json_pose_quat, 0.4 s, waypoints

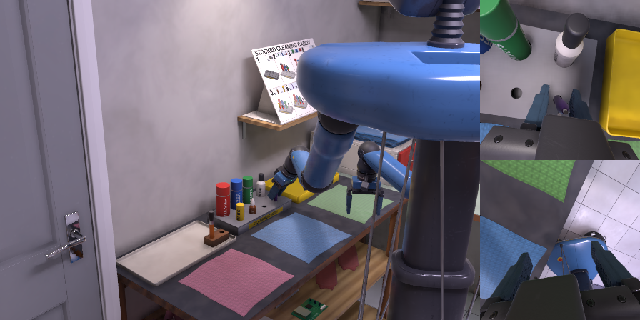R 527 69 92, 0 0 -100, 0 -100 0, 94. L 689 394 64, 29 41 -87, 81 -59 0, 34. Base. Camera -1204 334 938, 93 10 -36, 11 -99 0
{"right": {"position": [0.527, 0.069, 0.092], "rotation": [0.000, 1.000, 0.000, 0.000], "gripper": 0.094}, "left": {"position": [0.689, 0.394, 0.064], "rotation": [0.118, -0.860, -0.439, -0.231], "gripper": 0.034}, "base": [0.000, 0.000, 0.000]}

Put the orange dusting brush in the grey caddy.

{"left": {"position": [0.650, 0.355, 0.097], "rotation": [0.119, -0.860, -0.439, -0.232]}}
